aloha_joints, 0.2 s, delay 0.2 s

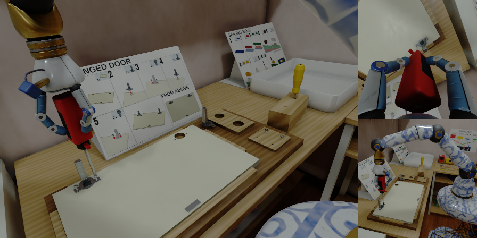R joints -16 41 5 68 -3 71 0, 597 179 203, 0 0 -100, 93 36 0, 41, tips 0 -27 145, 23 15 146, -27 16 146. Torso joints 516. Base. Camera 136 256 416, 69 -54 -48, -65 -76 -9
[-0.278, 0.717, 0.080, 1.189, -0.059, 1.236, -0.008, 0.29, 0.000, -0.027, 0.145, 0.023, 0.015, 0.146, -0.027, 0.016, 0.146, 0.516, 0.000, 0.000, 0.000]

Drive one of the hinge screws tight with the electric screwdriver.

[-0.277, 0.724, 0.080, 1.200, -0.059, 1.220, -0.008, 0.19, -0.001, -0.001, 0.133, -0.013, -0.003, 0.124, 0.010, -0.003, 0.122, 0.515, 0.000, 0.000, 0.000]
